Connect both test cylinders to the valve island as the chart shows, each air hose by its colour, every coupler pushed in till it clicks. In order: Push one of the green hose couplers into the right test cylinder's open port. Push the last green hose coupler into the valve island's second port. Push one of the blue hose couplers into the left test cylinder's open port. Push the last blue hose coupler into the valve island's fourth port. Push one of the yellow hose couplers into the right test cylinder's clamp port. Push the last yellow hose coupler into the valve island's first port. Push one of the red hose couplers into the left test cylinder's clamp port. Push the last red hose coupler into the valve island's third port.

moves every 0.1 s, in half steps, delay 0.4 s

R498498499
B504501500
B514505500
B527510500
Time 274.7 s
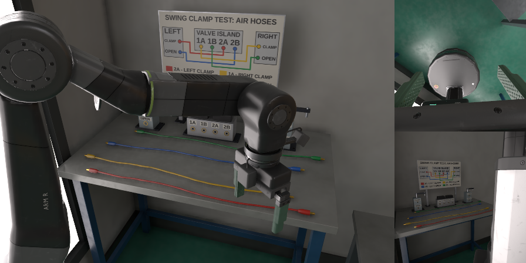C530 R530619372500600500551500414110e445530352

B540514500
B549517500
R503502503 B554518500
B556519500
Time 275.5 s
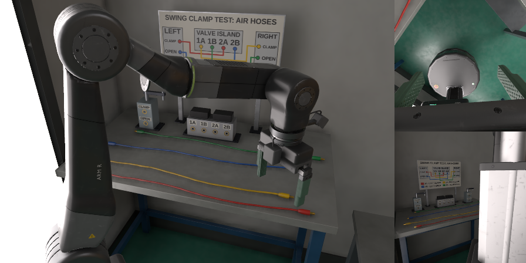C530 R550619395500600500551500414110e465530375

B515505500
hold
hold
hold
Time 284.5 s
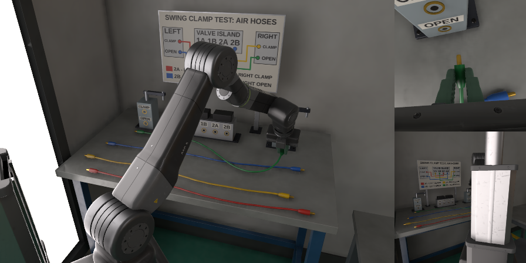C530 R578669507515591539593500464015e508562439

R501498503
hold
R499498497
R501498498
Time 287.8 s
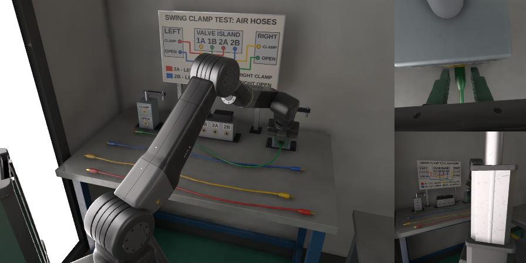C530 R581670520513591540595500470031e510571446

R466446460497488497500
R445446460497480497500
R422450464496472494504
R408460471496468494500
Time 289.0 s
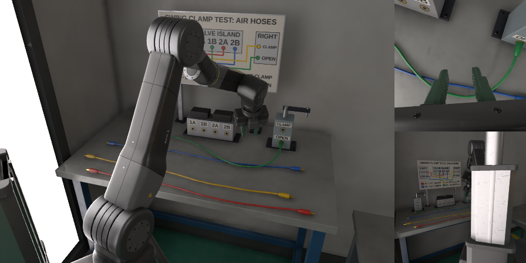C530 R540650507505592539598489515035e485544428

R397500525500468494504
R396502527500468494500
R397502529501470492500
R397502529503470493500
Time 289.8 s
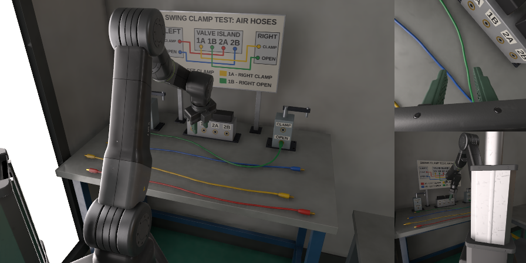C530 R495650518497592539578478558039e465539428

R404508545505468493500
R408508551505470493500
R413510555504470495504
R418510557506470496500
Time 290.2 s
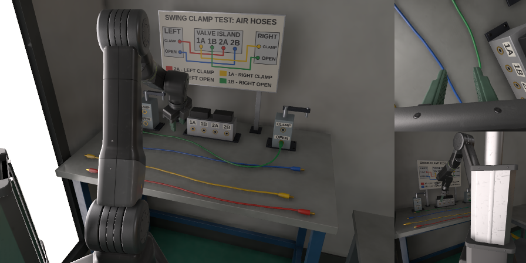C530 R473651527493591540561473575039e458541432

R425510558506472496500
R438510552506478496500
R450510544505484498497
R462506534503490499500
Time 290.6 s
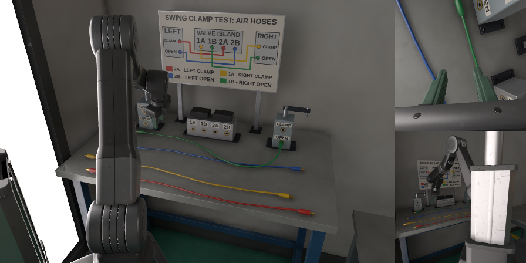C530 R454654539488591540541468585041e450546441

R473504524
R487502512502498501500
R497498503
hold
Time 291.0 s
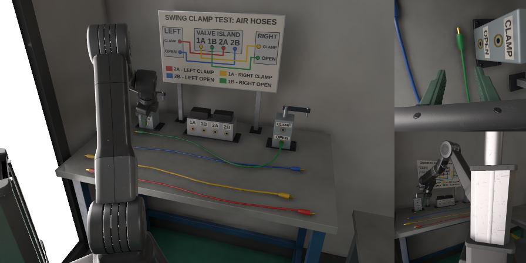C530 R442656549485590541528464589043e445552448

hold
hold
hold
hold
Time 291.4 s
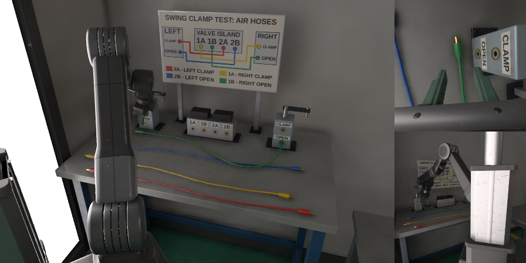C530 R440657551484590541528464589040e445553449

R496514505500498504496
R488530513501496507489
R485542520500494511500
R483546521501492513483
R484548519501490513500
R484544519502490512500
R484538517503494510500
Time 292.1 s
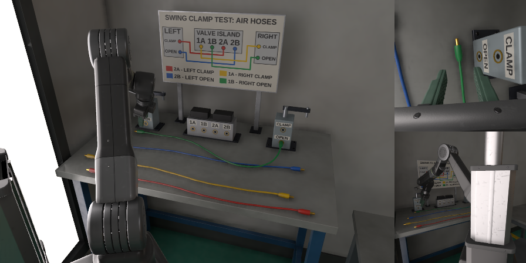C530 R438661553480589541527465589030e445557453

R488532513501498507500
R492522510
R494516504500498500503
R493506495
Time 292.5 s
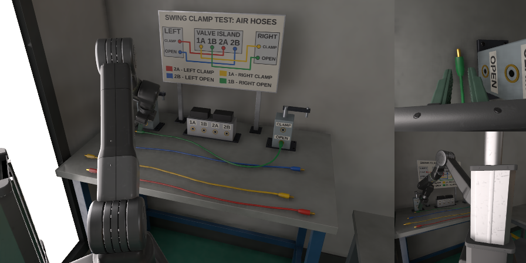C530 R435672558469586540524467591023e446565461

R494500483
R493500475
R492502471500500500495
R492502473
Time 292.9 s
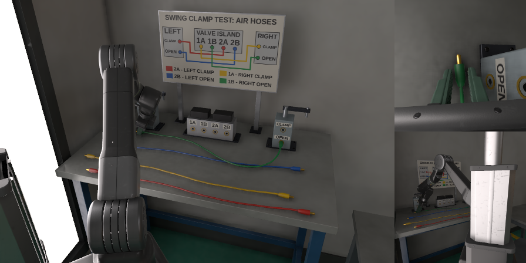C530 R433676560467586540524467591022e446568463

R492502477497500501500
R495502485488500504505
R500502496479500504500
R502502501476500505500
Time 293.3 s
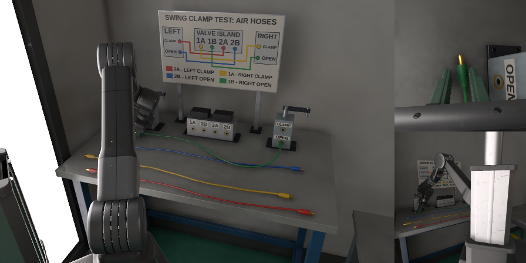C530 R432676556467585541524466591025e445565461

R502502501475500507500
R502500501475500507500
R502500501478500506500
R500500500488500504500
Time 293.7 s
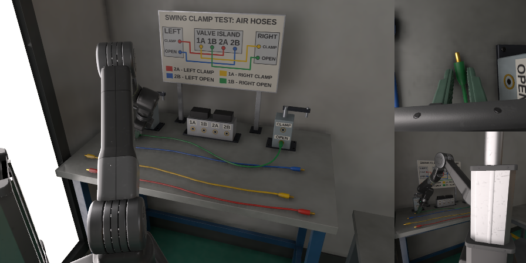C530 R431677554465588531525477594020e445567463

hold
hold
R499496497500500500480
hold
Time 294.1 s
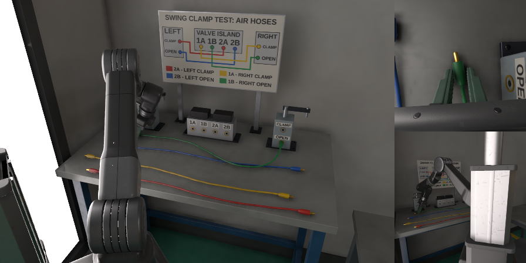C530 R431678555461591516526494596020e447573467

hold
R501498498
hold
hold
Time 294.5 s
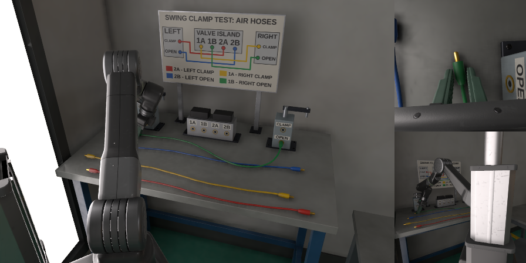C530 R431678554461591515526495597020e447573467

hold
hold
R502484484500502500500
R507468468500506500500
R514458460500514500500
